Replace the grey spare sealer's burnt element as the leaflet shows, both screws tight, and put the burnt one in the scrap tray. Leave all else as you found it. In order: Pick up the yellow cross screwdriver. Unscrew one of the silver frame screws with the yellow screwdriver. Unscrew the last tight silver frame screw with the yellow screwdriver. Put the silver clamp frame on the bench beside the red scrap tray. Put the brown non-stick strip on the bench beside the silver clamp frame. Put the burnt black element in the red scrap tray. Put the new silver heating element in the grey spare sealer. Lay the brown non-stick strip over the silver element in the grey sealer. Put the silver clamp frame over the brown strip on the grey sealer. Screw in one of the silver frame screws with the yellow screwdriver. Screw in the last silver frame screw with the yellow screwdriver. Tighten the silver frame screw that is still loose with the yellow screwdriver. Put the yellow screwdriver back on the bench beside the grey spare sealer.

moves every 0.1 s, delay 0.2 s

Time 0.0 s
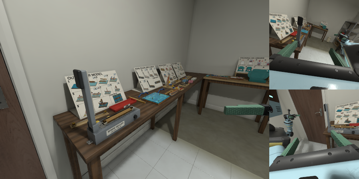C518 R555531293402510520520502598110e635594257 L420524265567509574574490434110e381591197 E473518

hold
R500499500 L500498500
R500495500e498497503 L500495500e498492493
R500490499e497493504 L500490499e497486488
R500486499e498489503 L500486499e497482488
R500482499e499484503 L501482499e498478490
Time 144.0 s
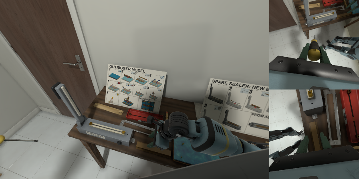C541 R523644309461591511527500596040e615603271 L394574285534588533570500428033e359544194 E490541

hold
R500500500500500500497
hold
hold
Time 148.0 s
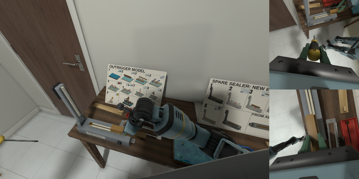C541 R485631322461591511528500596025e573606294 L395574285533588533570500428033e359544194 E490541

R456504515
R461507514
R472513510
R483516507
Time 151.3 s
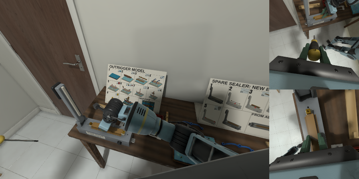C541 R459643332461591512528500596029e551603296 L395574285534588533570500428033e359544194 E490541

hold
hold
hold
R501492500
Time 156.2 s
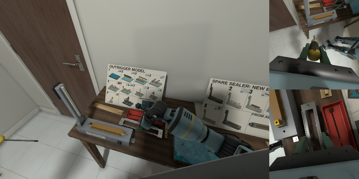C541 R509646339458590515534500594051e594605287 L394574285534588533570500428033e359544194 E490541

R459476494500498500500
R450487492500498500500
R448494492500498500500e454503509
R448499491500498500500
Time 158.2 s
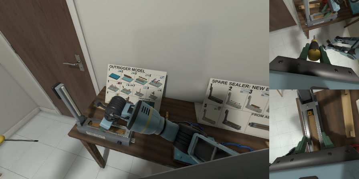C541 R460637332457589513529500596051e554603296 L394574285534588533570500428033e359544194 E490541

R500507500
R500507500
hold
hold
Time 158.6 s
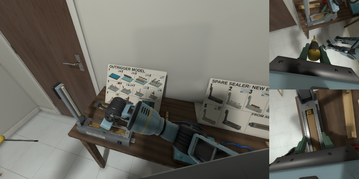C541 R460640332457589512528500596051e554604295 L394574285534588533570500428033e359544194 E490541

hold
hold
R500500500
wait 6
R500500499
R500501499
hold
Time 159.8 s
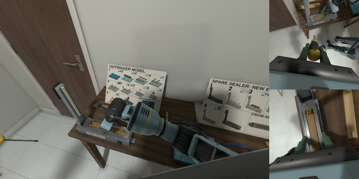C541 R460641332457589512528500596051e554604295 L394574285534588533570500428033e359544194 E490541

R500501500
R500501500
R500501500
hold
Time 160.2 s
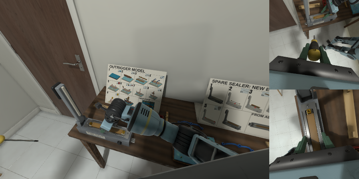C541 R460642332457589512528500596051e554604295 L394574285534588533570500428033e359544194 E490541

hold
hold
R500498500
hold
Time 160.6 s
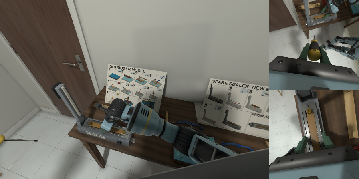C541 R460642332457589512528500596051e554604295 L394574285534588533570500428033e359544194 E490541

hold
R500500500
R500501500
hold
R501501500
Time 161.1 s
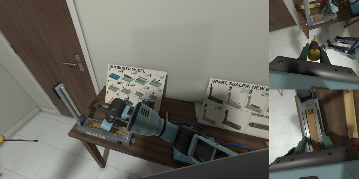C541 R460641332457589512528500596051e554604295 L394574285534588533570500428033e359544194 E490541

hold
R500501500
hold
hold
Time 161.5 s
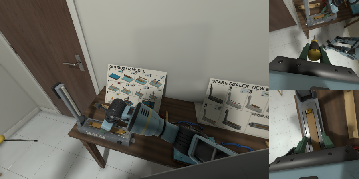C541 R460642332457589512528500596051e554605295 L394574285534588533570500428033e359544194 E490541

hold
R500501500
R500502500
R501502499
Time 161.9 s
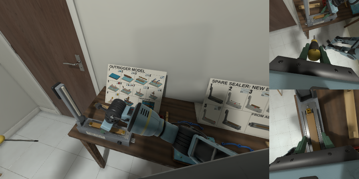C541 R460642332457589512528500596051e554605295 L394574285534588533570500428033e359544194 E490541

hold
R500500500
hold
R500500500500500500514
R500500500500500500503
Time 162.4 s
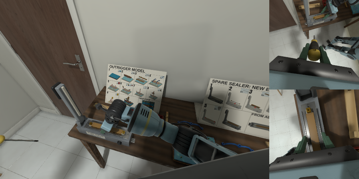C541 R460643332457590512528500596051e554605295 L394574285534588533570500428033e359544194 E490541

R500500500500500500507
hold
R500498500 L503500501500499500500
R501486500 L520502508497496501500
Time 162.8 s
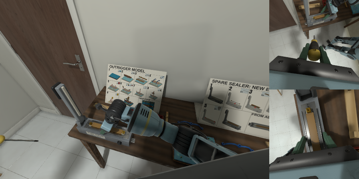C541 R460643332457590512528500596059e554605295 L394574285534588533570500428033e359544194 E490541

R504472500e502495505 L539505516494493502500
R514468501 L548506519494491503500
R526472501500501500503 L548506519494491503500
R538475501 L549505518494490503500
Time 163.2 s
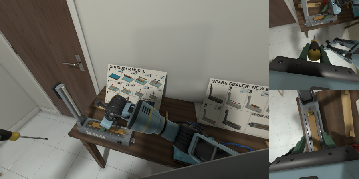C541 R463633332457590512528500596059e556603297 L408576291528591530576498436033e357544208 E490541

R545478500500500500497 L548505518494490502500e507497568
R549479500 L549505519493490502500e513493570
R549481500500501501500 L548505519493491503500e520492570
R549481501 L548505519494491503500e527493568
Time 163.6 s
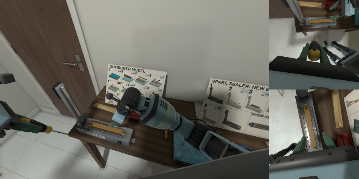C541 R481623331457589513529500596056e571602298 L430578298519595524585496448033e360543238 E490541

R550482500 L548505518494490502500e533494564
R549481500 L548505518494490502500e538493559
R550481500499501500497 L548505518494490503500
R549480501 L548505518494491503500
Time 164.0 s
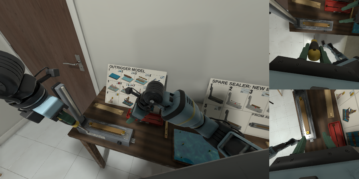C541 R503614331456589514530499595056e590599295 L451581306512598517592496461033e374540266 E490541

R549481501 L549505518493491502500
R549481500500500500500e538486484 L549505518493490502500
R549481500 L548505518494490503500
R549481500500501500500 L547507517494488503500
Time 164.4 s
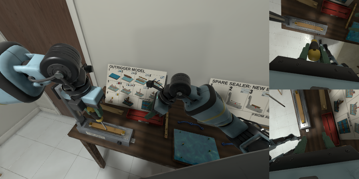C541 R524606331456589514531500595053e607593290 L472583314505600508597497475033e396538285 E490541

R549482500500501500497 L543511516493483503500
R550481501500500500507 L532513512495472502500
R545482501 L520513508498461500500
R527488500 L509515504500456500500
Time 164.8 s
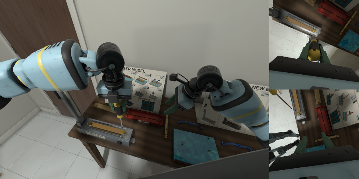C541 R546597331456588515531500595050e624584280 L490588320499600500600501504033e417538295 E490541

L503516501500455500500
R500500500 L501517501500455500500
R500500501500501500500 L501517502500455500500
R500500500 L502517501499456500500
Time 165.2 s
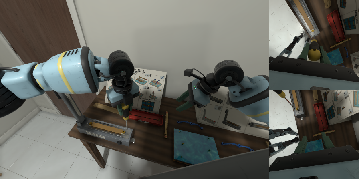C541 R553594331456588515531500595050e629580277 L493595321500600500575500566033e420541296 E490541

L501516500499458500500
L500510500500474500500
hold
L500500500500499500500
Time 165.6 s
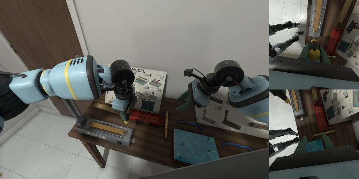C541 R553594331456588515532500595050e629580277 L494601322500600500529500596033e420544296 E490541

hold
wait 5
L499504500
L498508500
L499511500
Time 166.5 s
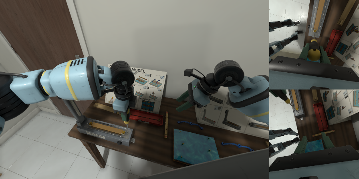C541 R553594331456588515532500595050e629580277 L494602322500600500528500596033e420545296 E490541

L500511501500503500500
L500507500500523500500
L499504499500545500500
L499504499500555500500
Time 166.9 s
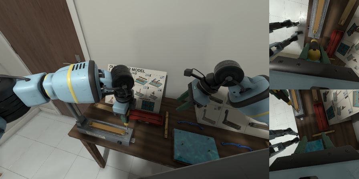C541 R553594331456588515532500595050e629580277 L493605322500600500550500586033e420546296 E490541

R500500501 L498503499500557500500e498499500
L498503499500558500500
L498503499500557500500
L498503500500557500500
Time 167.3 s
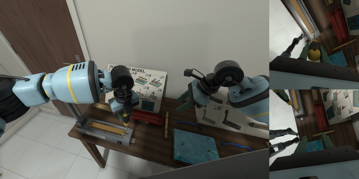C541 R553594331456588515532500595050e629580277 L493605322500600500596500529033e420546296 E490541

L498503500500558500500
L498503500500557500500
L498503500500557500500
L498503501500557500500
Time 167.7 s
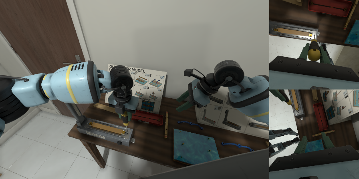C541 R553594331456588515532500595050e629580277 L493605322500600500584500446033e419547296 E490541

L498503501500558500500
L498503501500557500500e500498500
L499503501501557500500
L499503501501557500500
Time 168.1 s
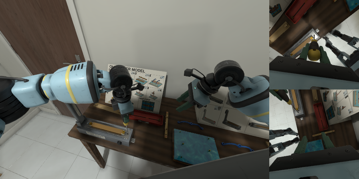C541 R553594331456588515532500595050e629580277 L492605322501600500514500401033e419546296 E490541

L500503501501557501500
L500503501501557501500
L500503502500557500500
L500503501500557500500
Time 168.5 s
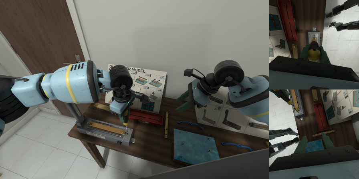C541 R553594331456588515532500595050e629580277 L492605322500600500434501425033e419546296 E490541

L500503500501557500500
L501503500501557500500
L501503500501558500500
L501503500501558500500
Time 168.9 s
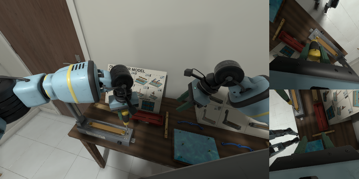C541 R553594331456588515532500595050e629580277 L493605323501600500400501500033e420547296 E490541

L500503500501553500500
L500503500501533500500
hold
L500503500
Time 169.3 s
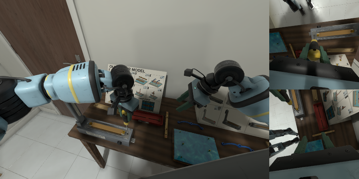C541 R553594331456588515532500595050e629580277 L493605323500600500425500566033e420547296 E490541

hold
L500502500
L500499500500498500500
L500495500500492500500e500493500
L499495500500473500500
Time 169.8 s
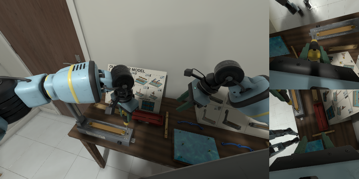C541 R553594331456588515532500595050e629580277 L493605322500600500425500566033e420547296 E490541

L499499501500455501500
L499501501499447501500
L499500501499445500500
L499500500499446500500
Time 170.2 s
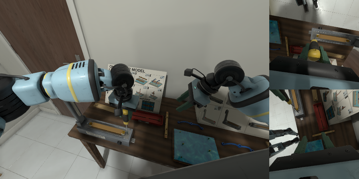C541 R553594331456588515532499595050e629580277 L493604323499600500401499514033e420546296 E490541

L498500499500446500500
L499500499500446500500
L499500500499445500500
L499500500499445500500
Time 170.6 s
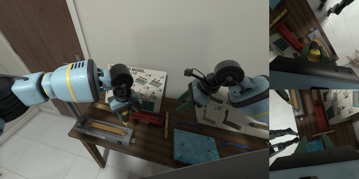C541 R553594331456588515532500595050e629580277 L492604322500600500422500437033e419546296 E490541

L499500499499445501500
L499500498500445501500
L500500498500445500500
L500500499500446500500e499496500
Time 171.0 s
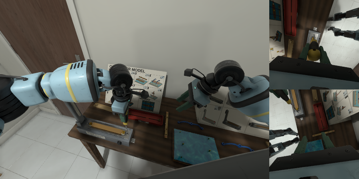C541 R553594331456588515532500595050e629580277 L492604322500600500494500400033e419546296 E490541

L500500499499446500500
L501499499499445500500
L501500498499445501500
L501500498499445501500
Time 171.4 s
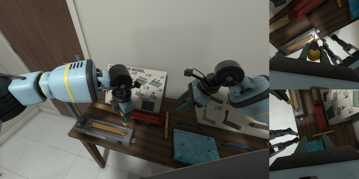C541 R553594331456588515532500595050e629580276 L492604321500600500569500428033e419545295 E490541

L501500499499446500500
L501500500500446500500
L501500500499446501500
L502500500499445501500
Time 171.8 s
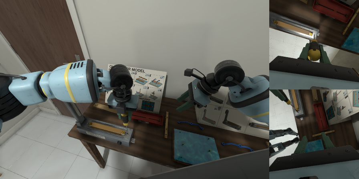C541 R553594331456588515532500595050e629580277 L492604321500600500600500502033e419545296 E490541

L502500500499446500500
L501500501500446500500
L500500501500449501500e502496500
L501503500499468500500
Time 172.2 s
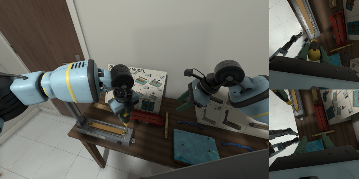C541 R553594331456588515532500595050e629580277 L493604321500600500566500575033e420544296 E490541

L501505500500493500500
L499505500500522500500
L498504499500544500500
L498504499500553500500
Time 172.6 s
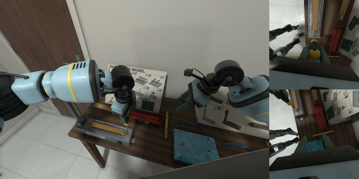C541 R553594331456588515532500595050e629580277 L493605322500600501555500583033e420544296 E490541

L498503499500555500500
L498503499500557500500
L498503499500556500500
L498503500500556500500
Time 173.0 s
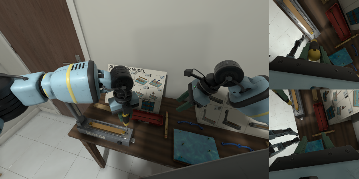C541 R553594331456588515532500595050e629580277 L493605321500600501599499517033e419545296 E490541

L498503500500556500500e500499500
L498503500500556500500
L498503500500556500500
L498503501500556500500
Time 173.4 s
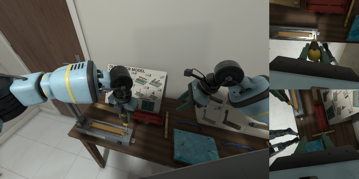C541 R553594331456588515532500595050e629580277 L492605322501600500579500438033e419545296 E490541

L499503501500556501500
L499503501500557501500
L499503501500557500500
L499503501500556500500
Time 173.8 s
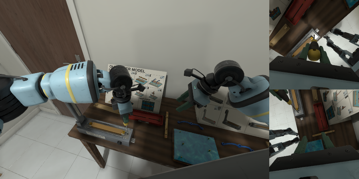C541 R553594331456588515532500595050e629580277 L492605322500600500507500400033e419546296 E490541

L499503501501556500500
L500503501501557500500
L500503501500557500500e502498501
L501503501501556501500
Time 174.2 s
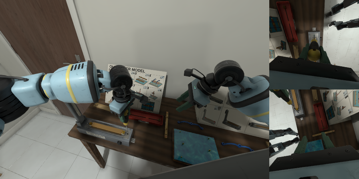C541 R553594331456588515532500595050e629580277 L492605323501600500431501428033e419546296 E490541

L501503500501556500500
L500503500501556500500
L500503500501556500500
L501503500501556500500
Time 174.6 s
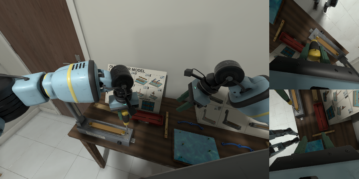C541 R553594331456588515532500595050e629580277 L493605323500600500400500503033e420546296 E490541

L501503500501552500500
L500503500500533500500
L500503500500512500500
hold
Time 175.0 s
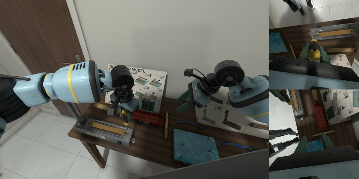C541 R553594331456588515532500595050e629580277 L493605322500600500424500565033e420546296 E490541

hold
L500499500500498500500
L500495500500491500500
L499495500500473501500
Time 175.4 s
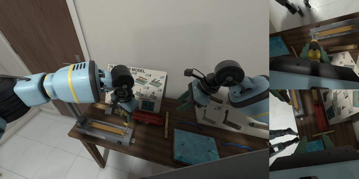C541 R553594331456588515532500595050e629580277 L493605322500600500425500566033e420546296 E490541

L499499501500456501500
L499501501499448500500
L499501500499446500500
L499500500499445500500e499496499
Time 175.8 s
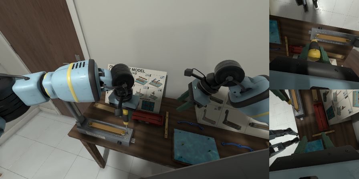C541 R553594331456588516532499595050e629580277 L493604323500600500401500515033e420546296 E490541

L499500500500445500500
L498499500500445500500
L498501498499446500500
L499500499499446500500
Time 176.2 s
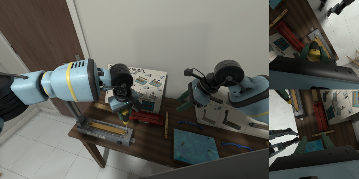C541 R553594331456588515532500595050e629580277 L492604323500600500423500437033e419545296 E490541

L499500499499445501500
L499500499499445501500
L500500498499445500500
L500500498500446500500
